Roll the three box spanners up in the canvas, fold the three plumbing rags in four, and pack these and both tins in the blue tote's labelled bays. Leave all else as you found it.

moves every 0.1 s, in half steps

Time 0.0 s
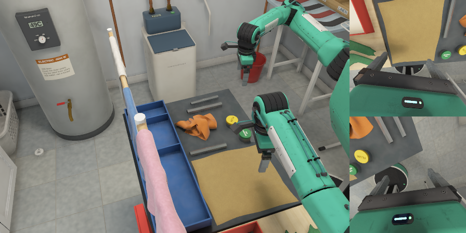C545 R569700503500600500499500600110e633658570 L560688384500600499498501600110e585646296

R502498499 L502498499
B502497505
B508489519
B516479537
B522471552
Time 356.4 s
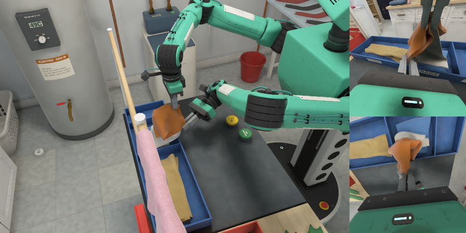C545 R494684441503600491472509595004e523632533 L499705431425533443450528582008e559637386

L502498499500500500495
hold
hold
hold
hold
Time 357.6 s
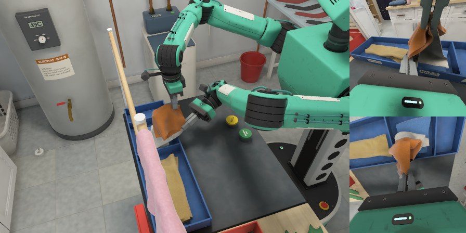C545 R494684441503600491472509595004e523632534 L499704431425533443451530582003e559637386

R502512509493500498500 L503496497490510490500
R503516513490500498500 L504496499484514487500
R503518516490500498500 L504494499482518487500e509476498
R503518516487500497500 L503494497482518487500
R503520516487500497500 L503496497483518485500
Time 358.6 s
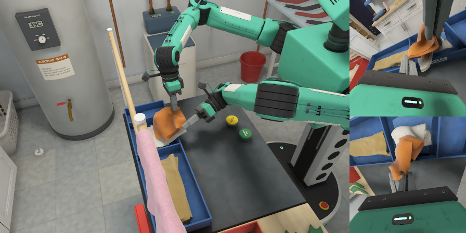C545 R494695449509595471473530591004e523642550 L500704431418538457489564576003e563626384

R501522514487500497500 L501498504483516485500
R504520515489500496500 L502498506483516485500
R504520515489500496500 L502500506482518487500
R504522515487500497500 L501500507482518487500
R503520513486500496500 L500500510483518485500
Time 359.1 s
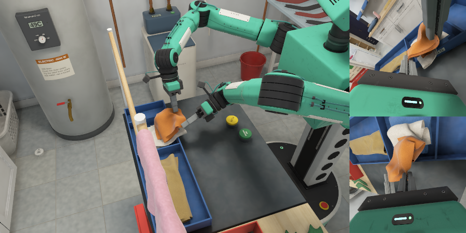C545 R494701453512591461474541587004e524649559 L499704433417542463509576565003e565621385

R501518514486500496500 L500500510483518485500
R501518514487500497500 L501502507483518485500e506484508
R503520513487500497500 L501502507482518487500
R503520513489500496500 L500500510482518487500
R501520514489500496500 L500502510483518485500
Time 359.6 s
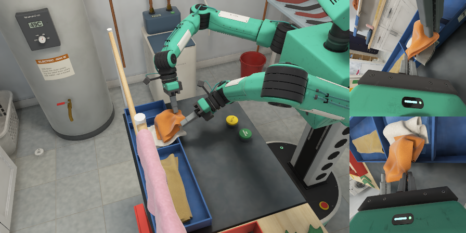C545 R494707457515586450476552582004e526656567 L499705436417548470530582548003e567617387

R501520514487500497500 L500502510483518485500
R501520514487500497500 L500502510483518485500
R501520514489500496500 L500500510482516487500
R501518514489500496500 L502500509482516487500
R501518514487500497500 L501500507484518487500e507488512
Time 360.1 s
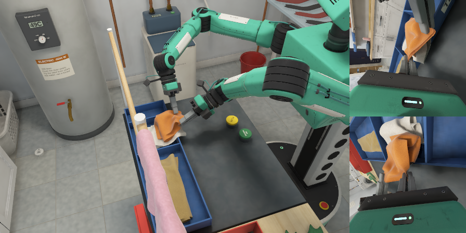C545 R494711460518578440478563575004e529664573 L498706439420554474548584528003e568614390

R500518513489500499500e508520517 L501500507484516487500
R500514510493500498500e506512511 L501498504487512490500
R501510507496500498500 L503496500492508493500
L503496497
hold
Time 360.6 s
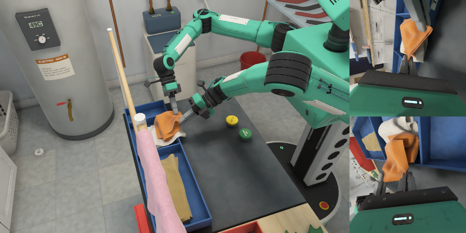C545 R494714461520573435479568570004e531667577 L498707441422558477555582516003e570611392

hold
R503502503501500502500 L503496497
R503502503500500500510
R503500500497500500505 L504498499
R503498497493500498506 L504500502
R508496494490500498500 L504504505
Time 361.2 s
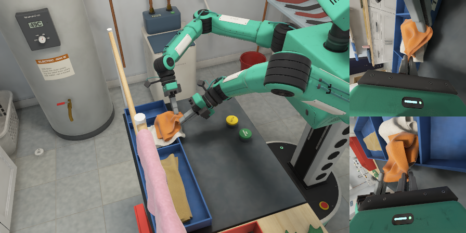C545 R494714461520571433480570568013e532669578 L498707441422558477555582517003e569612392

R511498494490500498500 L504504505
R512498496490500498500 L505502503
R512500496490500498503 L505500503
R510500497 L504500502
R509500498497500500500 L503500500
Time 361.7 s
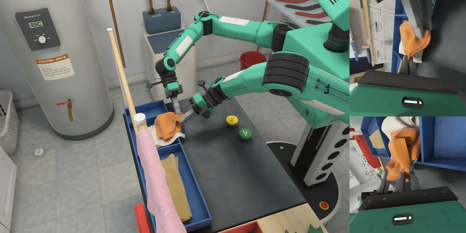C545 R496714461522565427481576562015e533672580 L498708442422557476555582517003e569613393

R506498498
hold
hold
R503498497500500500492
R503498497500500500492
